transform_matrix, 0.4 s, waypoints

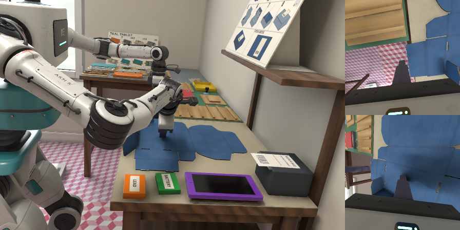R 481 40 16, 7 60 -80, -7 -80 -60, 0. L 481 309 17, 0 0 -100, -10 -100 0, 0. Base. Camera 322 -928 424, 18 93 -32, 98 -16 9
right matrix: 0.995 -0.070 0.066 0.481 -0.096 -0.796 0.597 0.040 0.011 -0.601 -0.799 0.016; gripper: 0.000
left matrix: 0.995 -0.097 -0.001 0.481 -0.097 -0.995 0.003 0.309 -0.002 -0.003 -1.000 0.017; gripper: 0.000
base: 0.000 0.000 0.000

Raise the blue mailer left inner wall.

right matrix: 0.995 -0.076 0.059 0.480 -0.096 -0.805 0.585 0.040 0.003 -0.588 -0.809 0.003
left matrix: 0.996 -0.092 -0.002 0.481 -0.092 -0.996 0.000 0.293 -0.002 0.000 -1.000 0.010
